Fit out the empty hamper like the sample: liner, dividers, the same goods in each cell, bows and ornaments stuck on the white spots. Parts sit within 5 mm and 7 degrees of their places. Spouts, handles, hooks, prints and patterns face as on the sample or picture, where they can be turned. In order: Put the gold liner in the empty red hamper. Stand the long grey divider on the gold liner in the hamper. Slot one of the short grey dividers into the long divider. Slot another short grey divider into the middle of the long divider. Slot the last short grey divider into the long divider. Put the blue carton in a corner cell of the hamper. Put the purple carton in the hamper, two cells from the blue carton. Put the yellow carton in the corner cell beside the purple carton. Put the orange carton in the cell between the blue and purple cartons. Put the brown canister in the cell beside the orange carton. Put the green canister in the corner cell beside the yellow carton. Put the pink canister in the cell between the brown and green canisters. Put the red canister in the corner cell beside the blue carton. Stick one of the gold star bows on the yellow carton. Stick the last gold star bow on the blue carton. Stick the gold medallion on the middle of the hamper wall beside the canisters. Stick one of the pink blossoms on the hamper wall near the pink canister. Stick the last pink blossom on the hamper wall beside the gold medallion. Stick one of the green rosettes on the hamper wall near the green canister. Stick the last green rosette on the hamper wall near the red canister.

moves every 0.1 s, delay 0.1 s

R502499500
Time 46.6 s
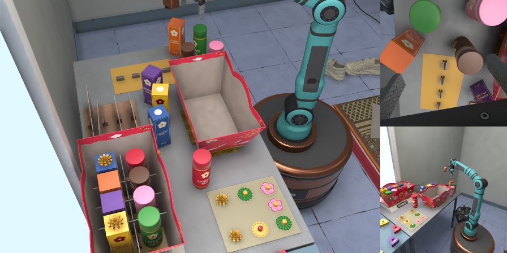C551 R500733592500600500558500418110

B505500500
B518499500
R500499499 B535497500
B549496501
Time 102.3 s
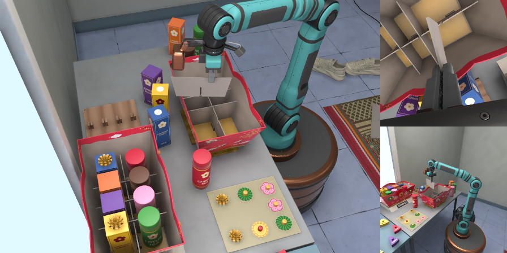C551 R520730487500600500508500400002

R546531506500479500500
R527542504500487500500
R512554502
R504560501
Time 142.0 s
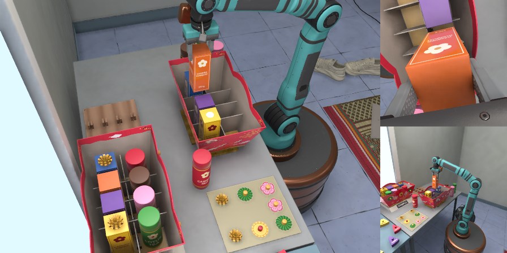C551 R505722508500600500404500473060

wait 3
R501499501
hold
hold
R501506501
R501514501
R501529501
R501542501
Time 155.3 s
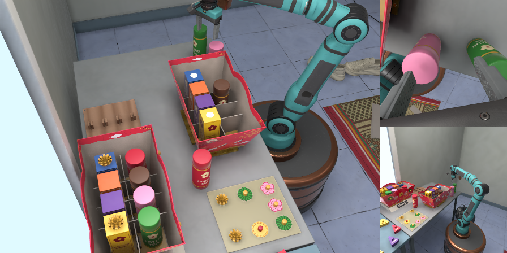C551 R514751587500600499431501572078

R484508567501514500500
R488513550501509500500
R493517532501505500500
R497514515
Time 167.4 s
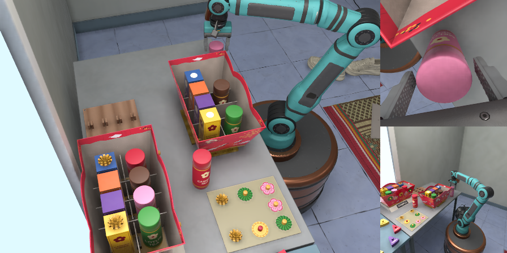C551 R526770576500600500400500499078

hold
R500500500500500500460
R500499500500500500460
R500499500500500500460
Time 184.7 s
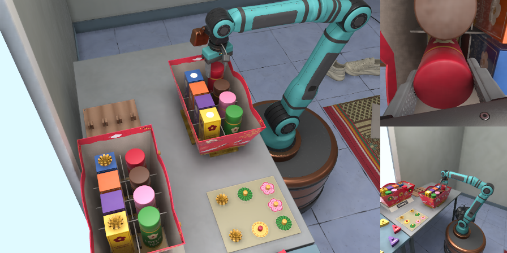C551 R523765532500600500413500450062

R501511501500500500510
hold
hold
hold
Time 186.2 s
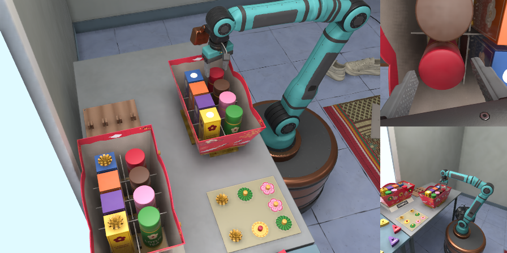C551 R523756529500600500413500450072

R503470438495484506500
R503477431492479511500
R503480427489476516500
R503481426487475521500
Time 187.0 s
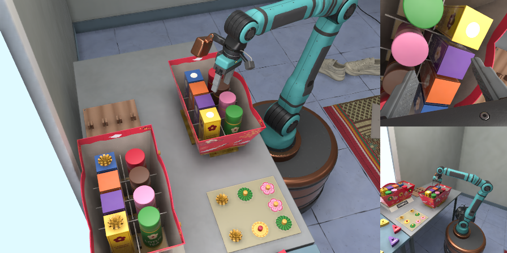C551 R523741487473594480448468421072

R503480426496476521500
R505479428501477516500
R505480429505477513500
R505480429507478510500
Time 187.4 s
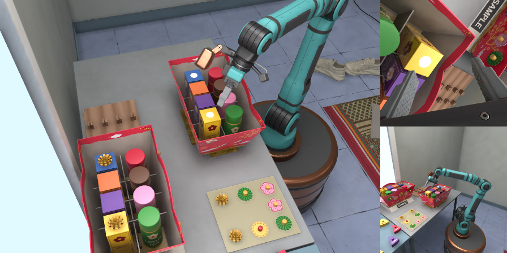C551 R524735464460586469477458412072

R506481430508479509500
R506481431507482507500
R506482435505486505500
R504486447503492503500
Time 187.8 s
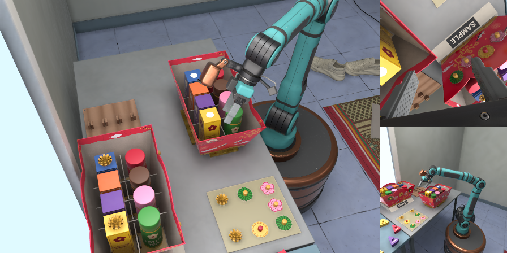C551 R525729442459585468501465406072

R503491461
R502495478
R502497490
hold
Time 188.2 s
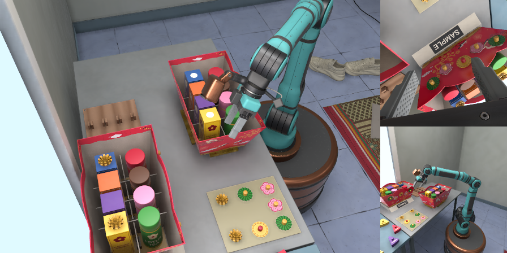C551 R526727429459585468506467406072

hold
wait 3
R500498502
R500498503
hold
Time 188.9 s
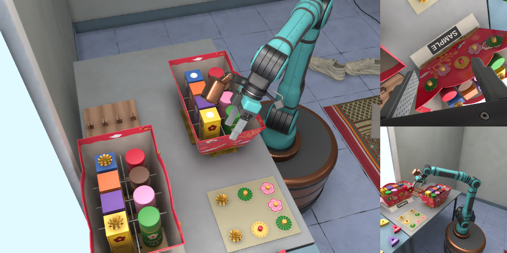C551 R526726429459585467506467406072

hold
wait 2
R501504497
R502512492
R504526481
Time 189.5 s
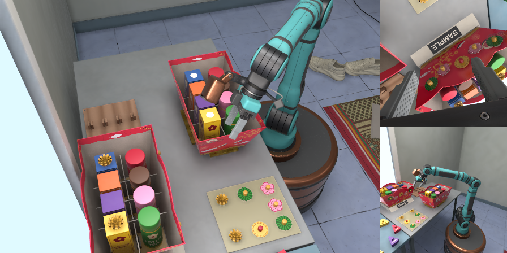C551 R526727429459585467506466406072

R505538472501499500500
R506547464503497499500
R506553460505495497483
R507555459509493494500
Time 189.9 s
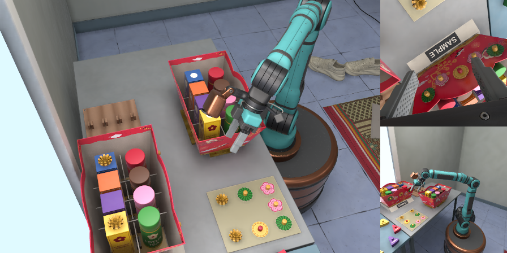C551 R527739420460586468507468405072

R508556459513491490500
R509556458516490487500
R509556458517490486500
R508555458516490485500
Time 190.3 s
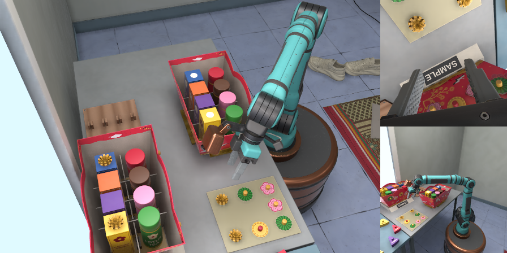C551 R529757407472593477513480403055

R508555459516489485500
R508554459515490484500
R508554459514490484500
R507552460511493487500
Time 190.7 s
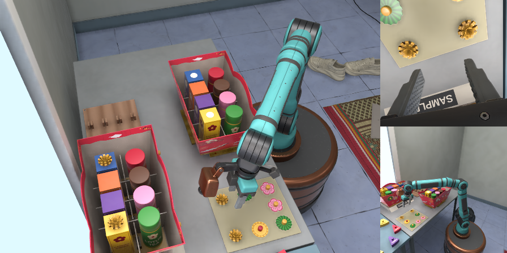C551 R532774393489599492522494403055

R506549462507496491500
R504540471
R503529481
R501516491500500499500
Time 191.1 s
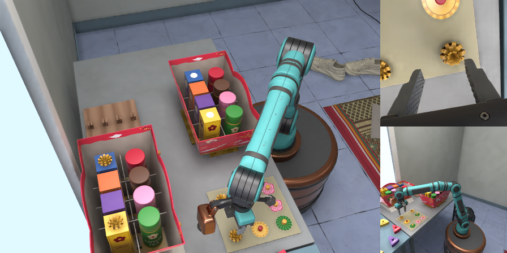C551 R533790382499600500527500404055

R501507497
hold
hold
hold
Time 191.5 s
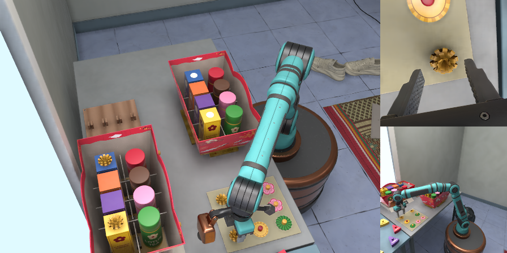C551 R534793380500600500527500404055

R500502501
R500507501
R500515501
R500521501
R500521501
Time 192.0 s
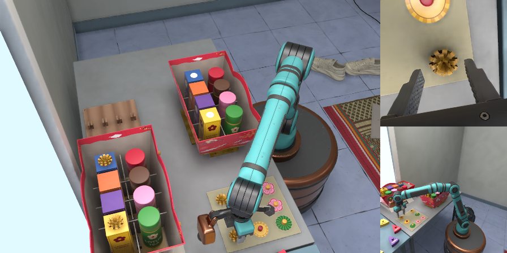C551 R533796380500600500527500404055

R500517501
hold
hold
hold
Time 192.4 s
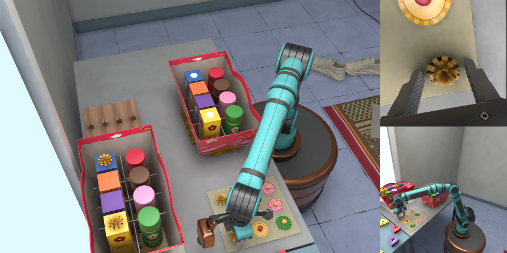C551 R533801380500600500527500404055

R500499501500500500460
R500499501500500500460
R500499501500500500460
R500498501500500500490
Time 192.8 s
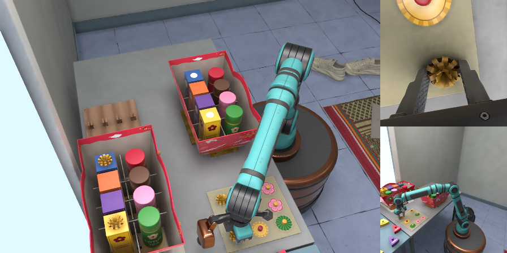C551 R533802380500600500527500404040

R500498501500500500490
R500498501500500500490
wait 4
R500497502504500502500
R500496502508500503500
R500495502511500504500
R500494502512500504500
R500493502510500503500
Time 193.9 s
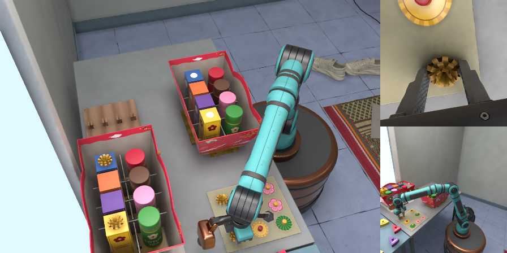C551 R533801380498600507527507404041

R500490501507500502500
R501484501504500501500
R500474502
R500456506
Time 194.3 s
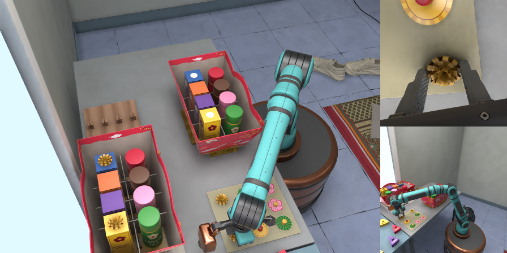C551 R533800380496599515526516405043

R498441513
R496438523500500500490
R493439533499500500490
R491442545498500500490
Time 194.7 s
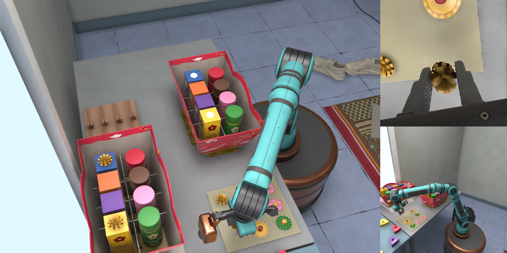C551 R533783384496599515526515405028

R489447553497500499490
R488454559497500499490
R487460562497500499500
R487464565497500499500
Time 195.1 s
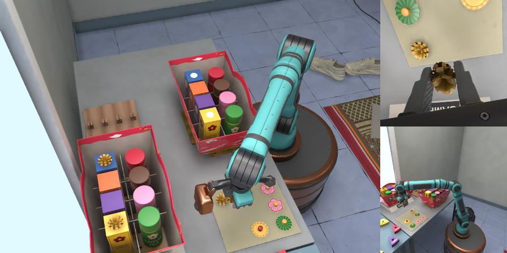C551 R529767400497599512526512404028

R487467567497500499500
R486471569497500499500
R486474570497500499500
R486477571497500499500
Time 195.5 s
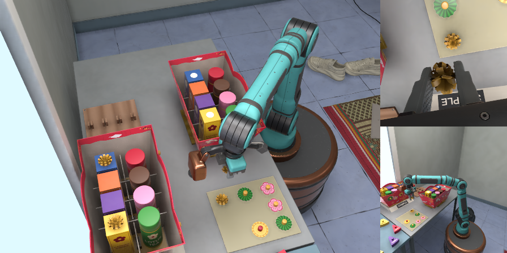C551 R525758420498600508526508404028

R486479572497500499500
R486482572497500500500
R486484573497500500500
R486487573497500500500
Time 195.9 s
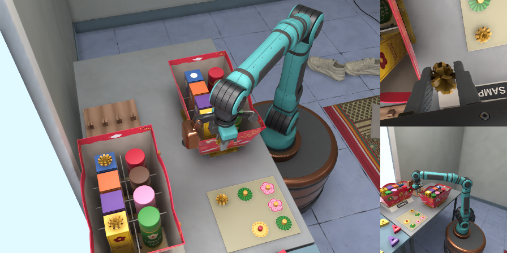C551 R521751442499600504526505404028

R486491573497500499500
R486497571497500499500
R487504566
R491510549
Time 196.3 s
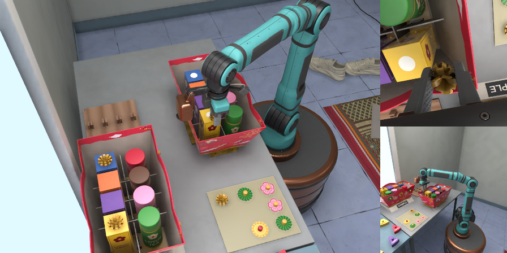C551 R516749465500600501527500404028

R495514531
R498512514
hold
hold
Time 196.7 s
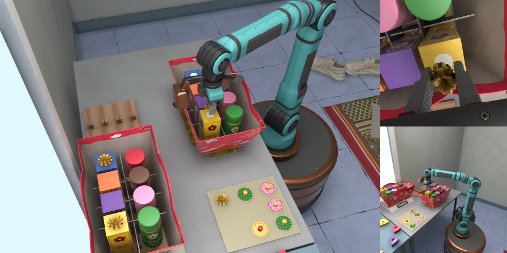C551 R514753475500600500526500404028

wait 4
R501499500
hold
hold
R501503500499500500506
R501507501
